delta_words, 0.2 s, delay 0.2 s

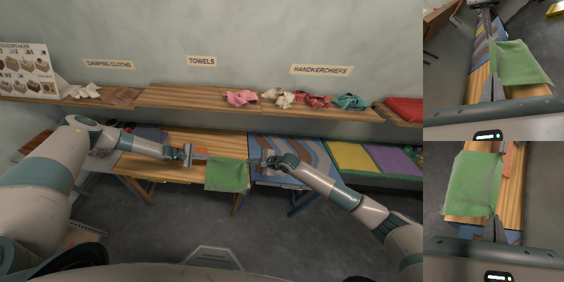R 224 697 472, -40 74 55, 9 -56 82, 3. L -15 699 499, 85 47 23, -9 56 -82, 2. Base. Camera 1606, 0 74 67, 100 0 0

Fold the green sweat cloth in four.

R right 5 down 31 away 43 tipaway 2 close 3 L right 4 down 32 away 44 tipaway 2 ccw 1 close 2
